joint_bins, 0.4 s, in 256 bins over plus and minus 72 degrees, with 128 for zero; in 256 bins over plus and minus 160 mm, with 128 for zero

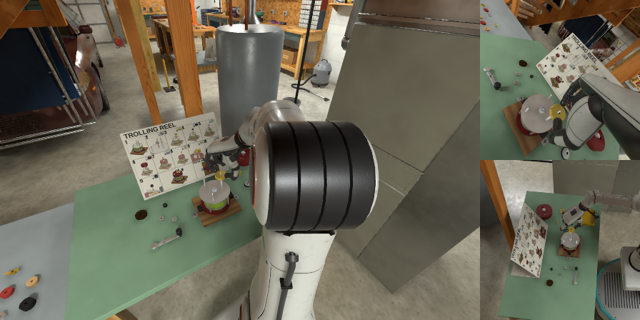R joints 33 1 117 30 56 -98, 536 -159 169, 2 1 -100, 92 39 3, 21, tips 24 38 155, 24 95 157, 9 64 89, -15 60 80, -31 59 73. Torso joints 444. Base. Camera 12 108 722, 64 -43 -63, -56 -83 0

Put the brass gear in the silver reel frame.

128 129 129 130 127 127 11 128 128 128 128 128 128 128 128 128 128 128 128 128 128 128 128 128 128 128
